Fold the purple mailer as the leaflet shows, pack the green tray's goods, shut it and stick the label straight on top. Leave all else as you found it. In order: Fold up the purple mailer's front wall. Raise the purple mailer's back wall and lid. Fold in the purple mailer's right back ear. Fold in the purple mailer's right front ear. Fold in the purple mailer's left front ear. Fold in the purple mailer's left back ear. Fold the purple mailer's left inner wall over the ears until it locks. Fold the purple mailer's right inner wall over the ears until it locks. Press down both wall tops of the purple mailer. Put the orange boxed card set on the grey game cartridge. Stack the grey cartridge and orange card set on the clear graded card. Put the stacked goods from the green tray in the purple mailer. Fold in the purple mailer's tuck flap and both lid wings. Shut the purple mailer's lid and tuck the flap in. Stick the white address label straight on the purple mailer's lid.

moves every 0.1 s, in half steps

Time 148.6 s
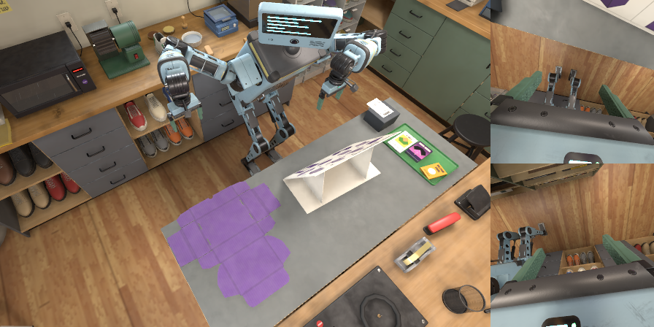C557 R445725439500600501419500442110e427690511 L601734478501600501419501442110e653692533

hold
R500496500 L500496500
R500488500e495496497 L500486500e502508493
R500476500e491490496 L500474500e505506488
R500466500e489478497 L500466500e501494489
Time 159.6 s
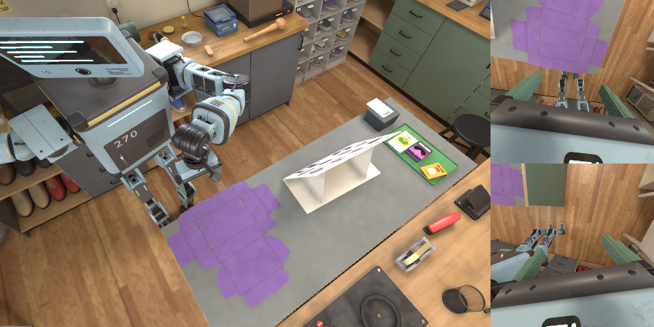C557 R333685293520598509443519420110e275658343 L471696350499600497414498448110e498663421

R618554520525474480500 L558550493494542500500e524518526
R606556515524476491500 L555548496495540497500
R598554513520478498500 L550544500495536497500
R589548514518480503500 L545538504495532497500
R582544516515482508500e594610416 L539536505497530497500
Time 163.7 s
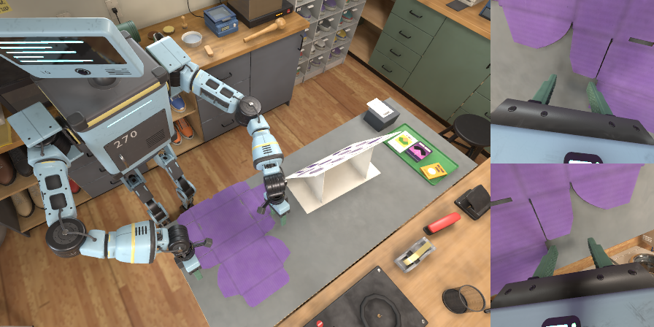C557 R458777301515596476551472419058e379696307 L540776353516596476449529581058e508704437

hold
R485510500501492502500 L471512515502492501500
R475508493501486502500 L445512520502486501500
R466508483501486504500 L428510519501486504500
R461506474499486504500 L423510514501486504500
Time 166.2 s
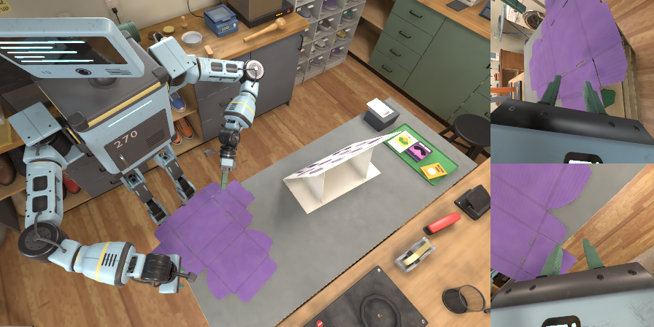C557 R449761292515599509497509400040e368691302 L479765385484558420493580560042e511705494

R503490495530554502495 L411506545455544482500
R503490495525546501500e500500500 L420508534461536482500
R501492496523542502500 L431508528466530483500
R501492496523540502495 L436508525468526482495
R501494496524540503500 L440512522468520484500
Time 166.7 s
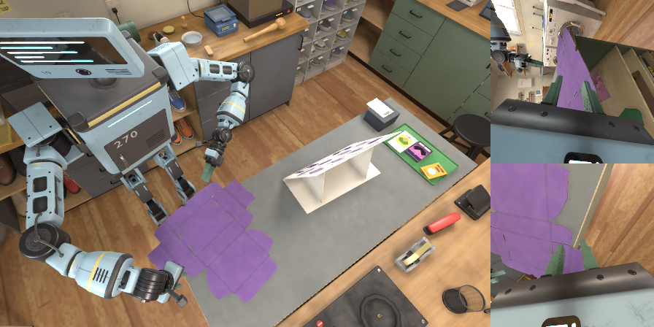C557 R450758291520595525456531416030e368692302 L459766393466533412521594527037e501717508

R502496493524540503500 L445514520469516486500
R502498493524540505495 L450516521471512487500
R502498493524540505500 L467518509477496498500e427558529
R502496493524538505500 L495522497482478511500e412564528
R500498492524536505500 L510526493487466518500e397566526
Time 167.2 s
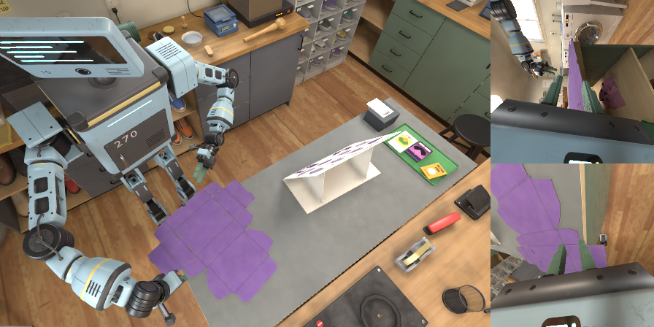C557 R450757289527589536430544444025e368695303 L451770396468514406524597506037e482733517

R502502491529540506494 L516530489488458522500e371572521
R502500487536548508500 L522536483485448527500e333580507
R504502484541554511495 L523536479487450527493e338572487
R503506482543556512500 L515524466493468519500e395552468
R503508480545556512495 L509510452496486509487
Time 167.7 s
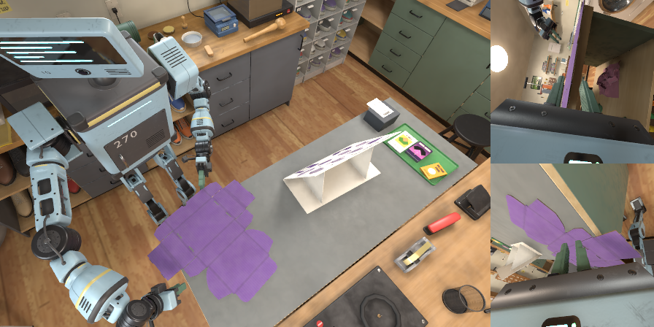C557 R451758284542575551411546504008e371700304 L456778389505500400501600500024e447751517

R507506479547556511500 L507502446
R505510482547556511500 L504502455500498500476
R505510482545554512500 L500500477
R503512482541550511492
R507520490536546510500
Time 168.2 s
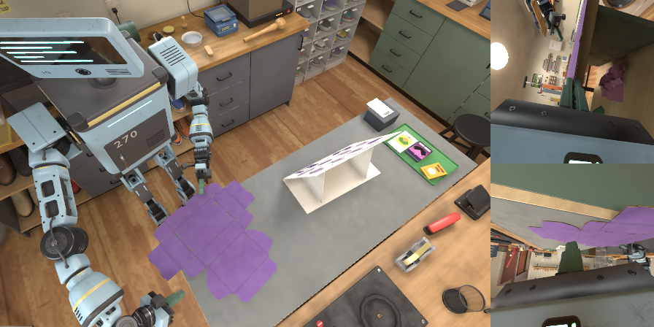C557 R452761279562558553425523562000e372706307 L456778381507500400500600500003e445756509

R508532493532540509500 L502498499509502510500
R511540501527532507500 L504488499527502528500
R514546506523526506500 L505482496539500541500
R515550508520522505500 L505480494542500544500
R512542507514518504500 L507482494543500546500e548498480
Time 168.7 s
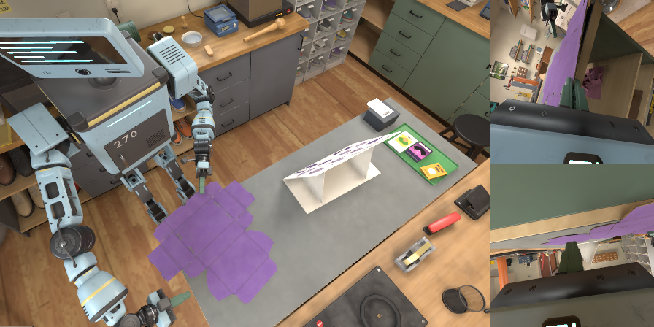C557 R455772280572550548444501583000e372715310 L457774380502529404472592527003e452754510

R505524503507510502500 L507484494545500547500
L508484491545500547500
L509486489546500549500
L511488488545500547500
L513490488545500547500
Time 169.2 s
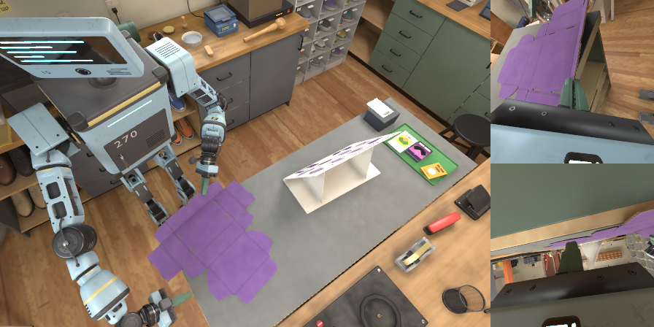C557 R455774280573550546446500584000e373716311 L460769378482563424440554559003e468754496

L514494485545500547500e553498418
L514498485543502548500e544494416
L515500487545502547500e541490417
L515504487545502547500
L515508487544504545500
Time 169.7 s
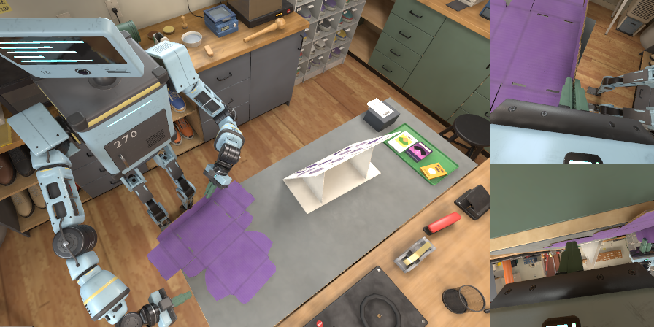C557 R455774280573550546446500584000e373716311 L464767374451574454430498571003e481752474

L515510487544508543500
L516514489544510543500
L516516491544510543500
L514516492542512544500e522466425
L512516492539512543500e529454429
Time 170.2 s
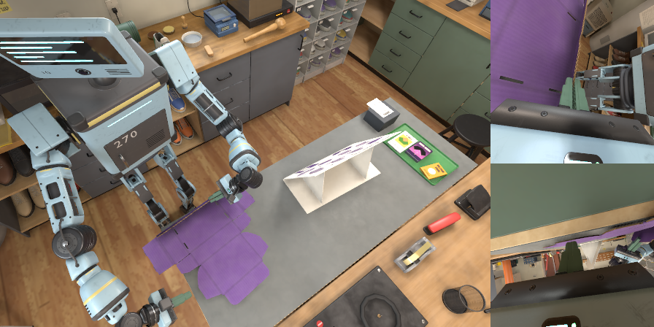C557 R455774280573550546446500584000e372717311 L468769371420560490449443565003e487744451

L513514494526512540500e526452440
L513506500502510537500e513470465
L510500505486508529500
L506504507486504517500
hold
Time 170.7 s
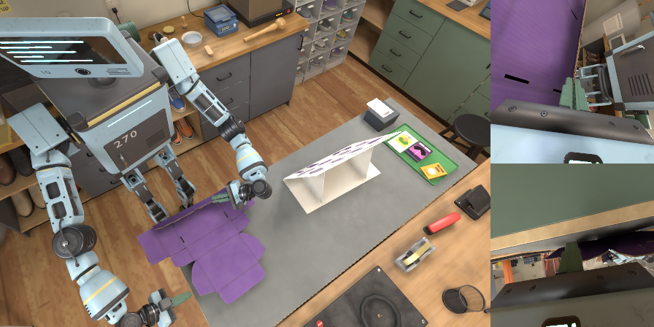C557 R455774280573550546446500584000e373716311 L471768371408539498470431566003e490737442

hold
L501512502
hold
R502500499
R504500499
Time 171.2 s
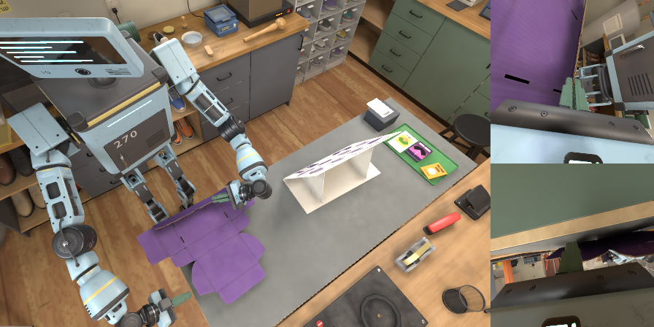C557 R455774280573550546446500584000e373716311 L471768371408539498470431566003e490737442

hold
hold
hold
R521504517
R544508531
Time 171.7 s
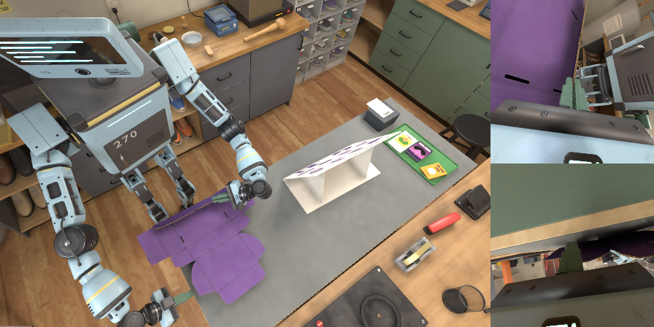C557 R457774281573550546447500584000e374717312 L471768371408539498470431566003e490737442

R555506540
R555500540
R553496541499500498500
R549488538501500498500
R532464530506500492500
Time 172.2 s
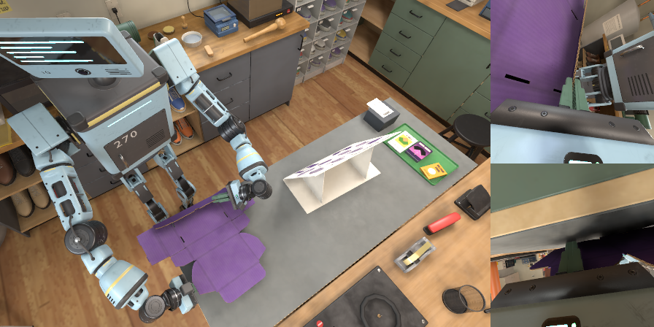C557 R471774292573549547446500584000e380718315 L471768371408538498470431566003e490737442

R513438523508500485500 L501512502498502499500
R499430519510500485500 L498512501499500496500
R496432522510498485500 L499512498502500493500
R492438529509498487500 L501512496504498493500
R483446534507498490500 L501514496505496490500
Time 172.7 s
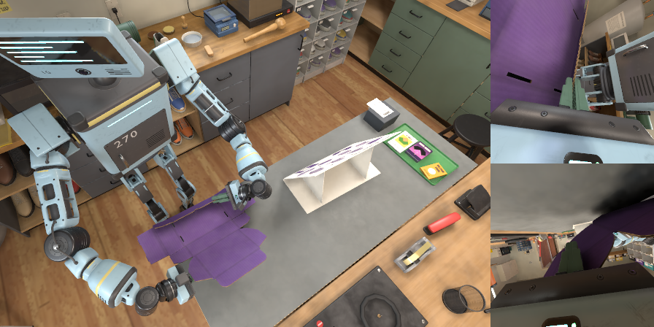C557 R472755299579534551446500584000e366718310 L471769371409542498467431565003e491737442

R476458538505496494500 L500512494507496490500
R472470541502494499500 L502512491509494489500
R471482544499494502500e456486484 L503512489507492490500
R469490542495494506500 L501510489507490490500
R469504538493492506500 L501510489504488486500
